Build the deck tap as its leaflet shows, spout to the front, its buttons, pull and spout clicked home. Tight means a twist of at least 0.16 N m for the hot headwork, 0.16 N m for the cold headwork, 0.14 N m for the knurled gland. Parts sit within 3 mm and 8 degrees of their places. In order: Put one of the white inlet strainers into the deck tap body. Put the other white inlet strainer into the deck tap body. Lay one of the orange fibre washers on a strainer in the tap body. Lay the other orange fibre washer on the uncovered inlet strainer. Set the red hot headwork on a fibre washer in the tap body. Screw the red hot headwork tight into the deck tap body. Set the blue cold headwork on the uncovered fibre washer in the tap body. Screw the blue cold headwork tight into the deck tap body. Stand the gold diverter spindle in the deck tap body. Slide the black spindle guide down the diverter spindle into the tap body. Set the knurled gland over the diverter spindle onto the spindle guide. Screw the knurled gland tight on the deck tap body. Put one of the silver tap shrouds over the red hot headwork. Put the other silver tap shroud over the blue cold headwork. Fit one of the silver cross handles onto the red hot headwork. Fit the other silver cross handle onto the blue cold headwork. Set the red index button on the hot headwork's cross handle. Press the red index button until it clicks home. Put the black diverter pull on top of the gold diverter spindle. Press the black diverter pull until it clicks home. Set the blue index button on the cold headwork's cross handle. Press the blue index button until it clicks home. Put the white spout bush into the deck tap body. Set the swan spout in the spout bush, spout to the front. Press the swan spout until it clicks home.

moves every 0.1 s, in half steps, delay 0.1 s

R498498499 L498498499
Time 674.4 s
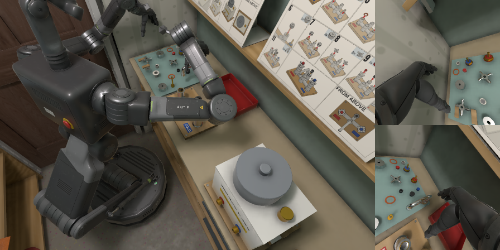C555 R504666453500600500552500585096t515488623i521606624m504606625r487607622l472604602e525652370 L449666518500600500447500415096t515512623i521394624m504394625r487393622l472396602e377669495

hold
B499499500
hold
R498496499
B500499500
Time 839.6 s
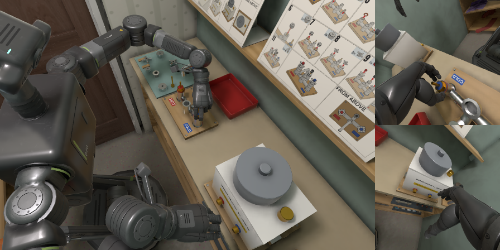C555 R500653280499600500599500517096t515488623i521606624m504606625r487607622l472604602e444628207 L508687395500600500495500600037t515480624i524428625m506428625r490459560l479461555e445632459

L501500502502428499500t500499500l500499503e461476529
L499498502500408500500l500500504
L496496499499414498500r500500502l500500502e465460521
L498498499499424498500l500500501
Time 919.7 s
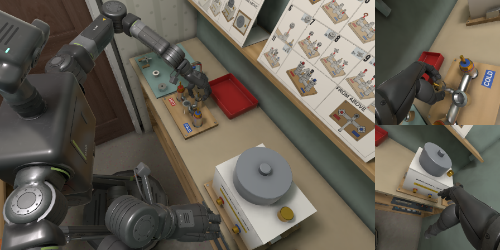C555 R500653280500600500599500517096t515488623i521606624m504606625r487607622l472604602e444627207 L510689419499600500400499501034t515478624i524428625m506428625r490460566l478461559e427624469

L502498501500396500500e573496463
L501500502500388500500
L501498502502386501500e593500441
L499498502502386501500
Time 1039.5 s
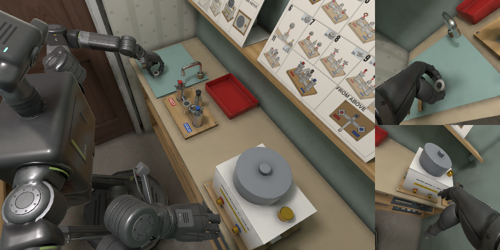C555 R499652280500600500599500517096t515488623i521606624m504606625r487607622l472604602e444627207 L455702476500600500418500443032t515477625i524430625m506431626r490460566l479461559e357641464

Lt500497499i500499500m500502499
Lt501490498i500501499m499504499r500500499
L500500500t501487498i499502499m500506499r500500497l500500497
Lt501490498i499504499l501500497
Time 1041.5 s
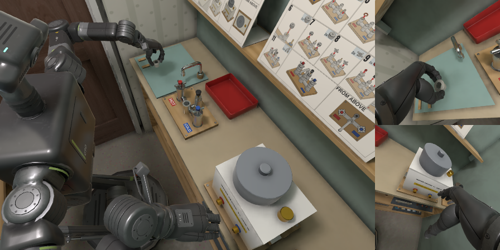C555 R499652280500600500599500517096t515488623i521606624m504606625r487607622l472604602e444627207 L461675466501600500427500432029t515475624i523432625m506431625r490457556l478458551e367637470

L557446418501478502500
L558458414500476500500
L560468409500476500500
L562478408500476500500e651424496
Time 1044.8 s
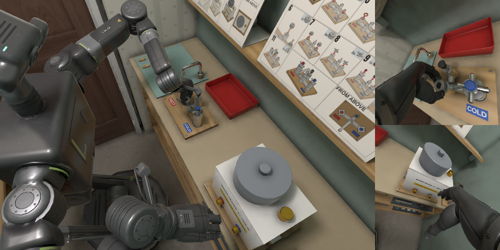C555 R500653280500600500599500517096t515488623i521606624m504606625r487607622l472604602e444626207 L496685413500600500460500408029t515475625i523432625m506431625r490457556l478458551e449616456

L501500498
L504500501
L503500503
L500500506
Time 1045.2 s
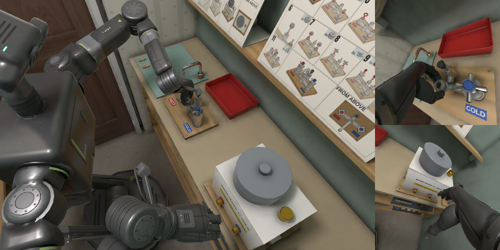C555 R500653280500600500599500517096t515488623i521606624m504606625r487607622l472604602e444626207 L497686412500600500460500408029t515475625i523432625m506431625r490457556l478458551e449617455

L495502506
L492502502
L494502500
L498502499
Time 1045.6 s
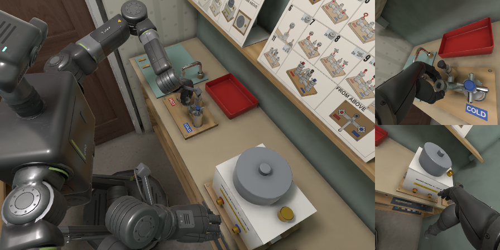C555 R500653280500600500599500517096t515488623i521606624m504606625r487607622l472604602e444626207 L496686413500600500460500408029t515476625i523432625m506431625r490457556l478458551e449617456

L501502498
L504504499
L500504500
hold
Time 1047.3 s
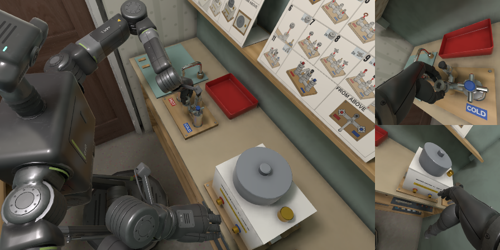C555 R500653280500600500599500517096t515488623i521606624m504606625r487607622l472604602e444626207 L496684412500600500460500408029t516476625i523432625m506431625r490457556l478458551e449616456

L506500498
L502504499
L501506502
L499506504
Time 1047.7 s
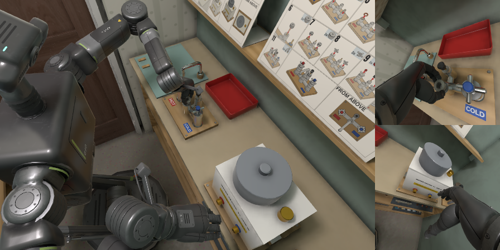C555 R500653280499600500599500517096t515488623i521606624m504606625r487607622l472604602e444626207 L497685412500600500460500408029t516476625i523432625m506432625r490457556l478458551e449617455

L499504504
L497502503
L496500499
L496500495
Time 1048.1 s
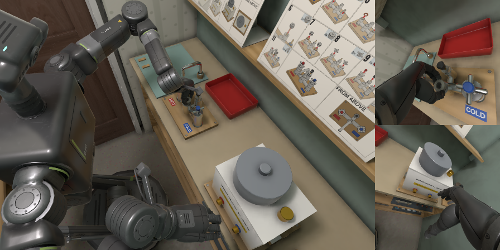C555 R500653280499600500599500517096t515488623i521606624m504606625r487607622l472604602e444626207 L497685413500600500460500408029t516476625i523432625m506432625r490457556l478458551e449617455

Lt499487497i500504499
L504500499
L505500503
L502500506
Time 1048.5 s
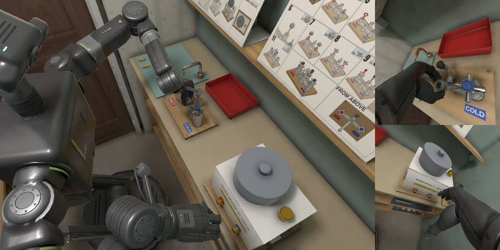C555 R500653280499600500599500517096t515488623i521606624m504606625r487607622l472604602e444626207 L497686412500600500460500408029t515475625i524432625m507431625r490457556l478458551e450617455

L497500505
L493500504
L494500502
L497500497t502487497
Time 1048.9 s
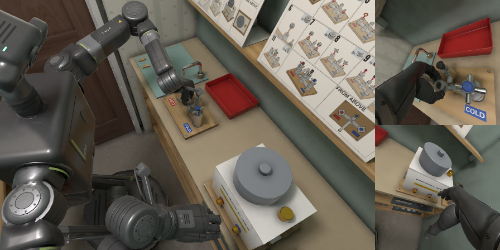C555 R500653280500600500599500517096t515488623i521606624m504606625r487607622l472604602e444626207 L497686412500600500460500408029t514476625i524432625m507431625r490457556l478458551e449617455

L501500496
L504498499
L502500501
L499500502
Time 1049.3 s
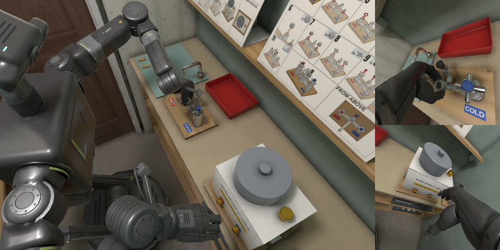C555 R500653280499600500599500517096t515488623i521606624m504606625r487607622l472604602e444626207 L497686412500600500460500408029t515475625i524432625m507431625r490457556l478458551e450618455

hold
hold
hold
L499508502
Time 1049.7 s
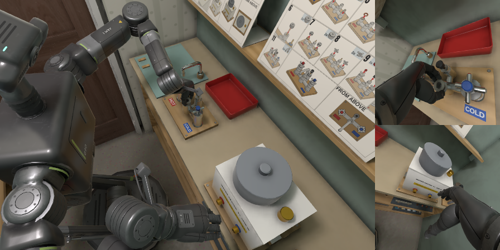C555 R500653280499600500599500517096t515488623i521606624m504606625r487607622l472604602e444626207 L497686412500600500460500408029t515475625i524432625m507431625r490457556l478458551e450618455

L499518502e502502499
L499520502
L500512500t501490498i499503499m499506498
L500506500t500497500i500501500m500502500
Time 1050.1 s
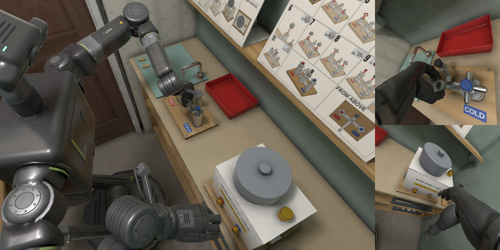C555 R500653280500600500599500517096t515488623i521606624m504606625r487607622l472604602e444626207 L497690412500600500460500408029t515476625i524432625m506431625r490457556l478458551e450619455

L500502500500502500500t500501500i500499500m500499500
Lt500501500i500498500m501499500
Lt501501500i500498500m500498500
Lt501502500i500497500m500498500
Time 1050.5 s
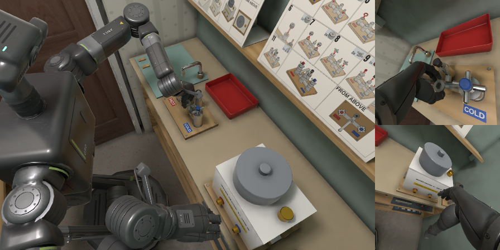C555 R500653280499600500599500517096t515488623i521606624m504606625r487607622l472604602e444626207 L497690412500600500459500409033t515478625i524430625m507429625r490457556l478458551e450619455

Lt500503500m500497500
Lm500498500r500501502l500501501
Lr501504503l500500503
Li500499501r500501505l500501504
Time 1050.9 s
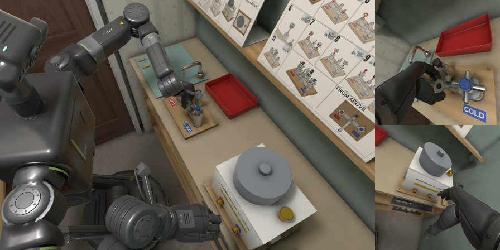C555 R500653280499600500599500517096t515488623i521606624m504606625r487607622l472604602e444626207 L497690412500600500459500409038t515480625i524428625m507427625r490458557l478459552e450619455

Lr500501503l501502506
Lt500499499i500499500r500499505
Ll500500502
Lr500499503l500500502
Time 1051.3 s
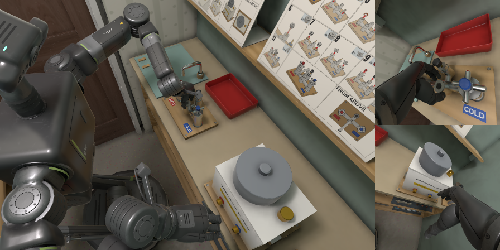C555 R500653280499600500599500517096t515488623i521606624m504606625r487607622l472604602e444626207 L497690412500600500459500409038t515480624i524427625m506427625r490459563l478461558e450619455

L499488502t500499500i500501500m500501500r500501503
L499470504t500494499i500503499m500503499r500501501l501501501
L503454522t500501500i499500500m500501500r500501501
L507446552t500497500i500502500m500502500
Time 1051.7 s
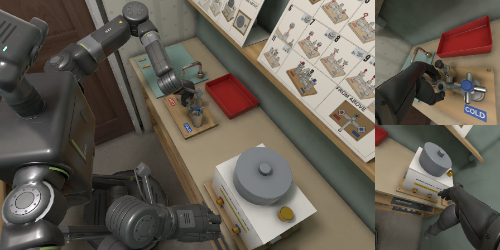C555 R500653280499600500599500517096t515488623i521606624m504606625r487607622l472604602e444626207 L497685414500600500459500409033t515476624i524429625m506429625r490460565l479461559e448617456

L510448583t500500501i500500501
L514458600t500498500i500501500e430486546
L511470593500508500500t500492499i500504499m500504499r500500498l500499498e431492540
L508482569500522500500t500501500i500501500m500500501r500500501l500500501
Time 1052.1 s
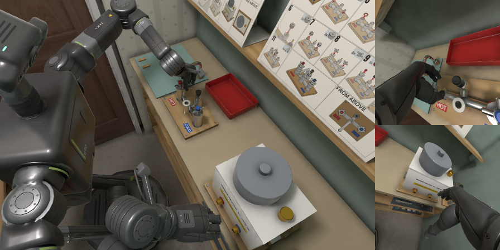C555 R500653280499600500599500517096t515488623i521606624m504606625r487607622l472604602e444626207 L500677431500600500458500409029t515474624i523430625m506431625r490460565l479461559e435614464

L506490542502534499500m500499500r500500501l500500501
L505492530502540499500t500504501
L503494522502540501500
L502494520500540500500
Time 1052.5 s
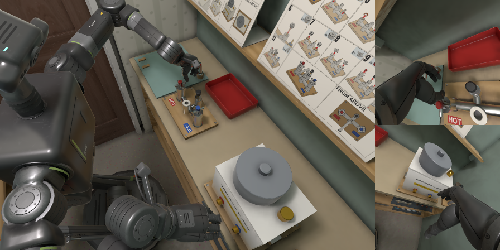C555 R500653280500600500599500517096t515488623i521606624m504606625r487607622l472604602e444626207 L501675439499600501436500423032t515477625i524430625m506430625r490460566l479461560e425616469

L504494520500540500500
L502496520500540500500
L501496518502540499500
L501496518502540499500
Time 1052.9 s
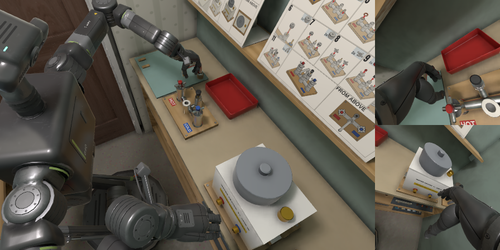C555 R500653280500600500599500517096t515488623i521606624m504606625r487607622l472604602e444626207 L501675443499600502417500444032t515476625i524430625m506430625r490460566l479461560e416618473

L503496518502538499500
L503496518500538500500
L503496516501540502500
L503496516502540501500
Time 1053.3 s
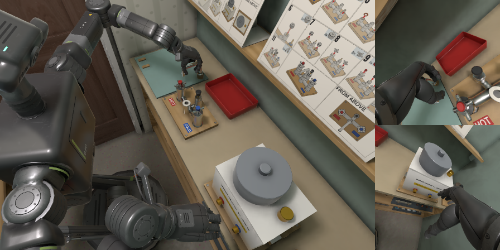C555 R500653280500600500599500517096t515488623i521606624m504606625r487607622l472604602e444626207 L502674446499600503406500466032t515476625i524430625m506430625r490460566l479461560e410620474

L503496516502540499500
L501498516500540500500
L501498516500540500500
L502496514502540499500
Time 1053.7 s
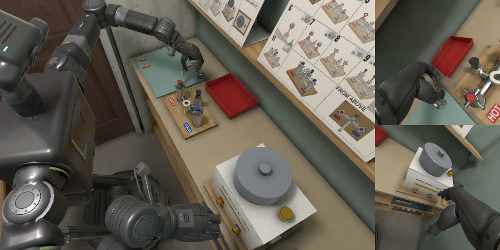C555 R500653280500600500599500517096t515488623i521606624m504606625r487607622l472604602e444626207 L502674450500600504400500497032t515476625i524430625m506430625r490460566l479461560e405622475

L503496516502540499500
Re502500499 L503498516502540499500e494496500
L501498516502540499500
L503496516501540498500
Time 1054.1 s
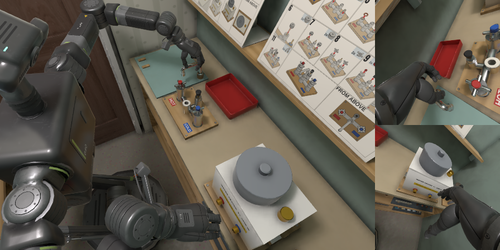C555 R500653280500600500599500517096t515488623i521606624m504606625r487607622l472604602e444627207 L503673453501600505403500525032t515476625i524430625m506430625r490460566l479461560e404622475

L503496516502540499500
L503496516502540499500
L501498516502540499500
L501498518502540499500
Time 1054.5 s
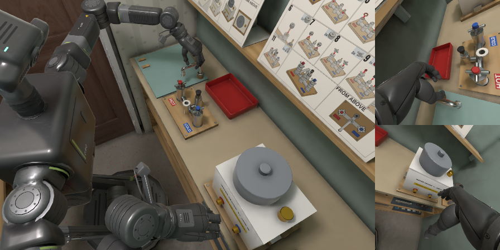C555 R500652280500600500599500517096t515488623i521606624m504606625r487607622l472604602e444627207 L503673456503600506412500548032t515476625i524430625m506430625r490460566l479461560e405622475

L501498518502540499500
L504498520499540498500
L504498520499540498500
L503498522502540499500
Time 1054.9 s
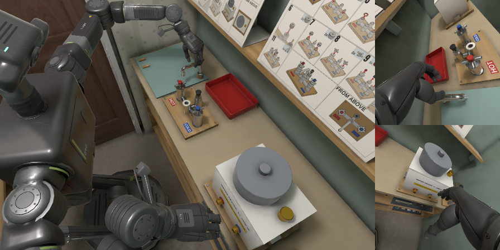C555 R500653280500600500599500517096t515488623i521606624m504606625r487607622l472604602e444627207 L504673460506600505431501572032t515476625i524430625m506430625r490460566l479461560e410622474

L503498524502540499500e539494492
L504500528502540499500e543494489
L505502530501532498500e539496490
L504506528502518499500
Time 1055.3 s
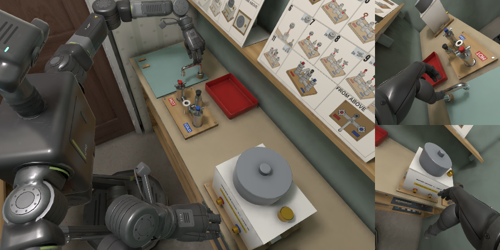C555 R500653280500600500599500517096t515488623i521606624m504606625r487607622l472604602e444627207 L505673465507600504451500587032t515476625i524430625m506430625r490460566l479461560e416622473

L502506520500506500500
L499504511
hold
hold
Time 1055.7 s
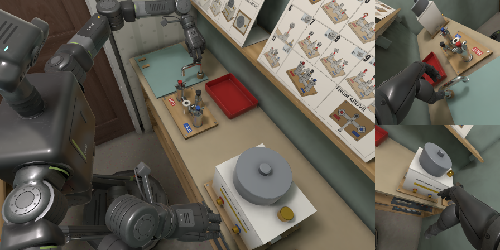C555 R500653280500600500599500517096t515488623i521606624m504606625r487607622l472604602e444626207 L505674469508600504455500589032t515476625i524430625m506430625r490460566l479461560e420622472

hold
hold
hold
L501498498
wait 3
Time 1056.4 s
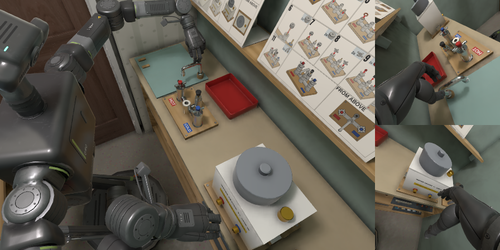C555 R500653280500600500599500517096t515488623i521606624m504606625r487607622l472604602e444626207 L505674469508600504455500589032t515476625i524430625m506430625r490460566l479461560e420622472

L499512498
L499528498
L500536500
L500534500t500496500i500503500m500502500
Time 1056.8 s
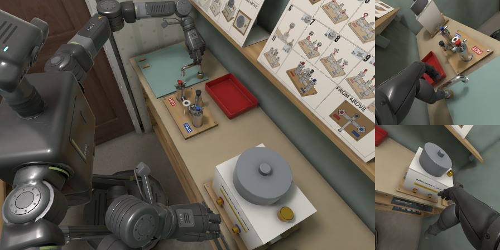C555 R500653280500600500599500517096t515488623i521606624m504606625r487607622l472604602e444626207 L505678469508600504455500589032t515476625i524430625m506430625r490460566l479461560e420624472

L500524500t500494500i500505500m500504500
L498516501t500494500i500505500m500504500
L500506500t500495500i500505500m500504500
Lt500495500i500505500m500504500
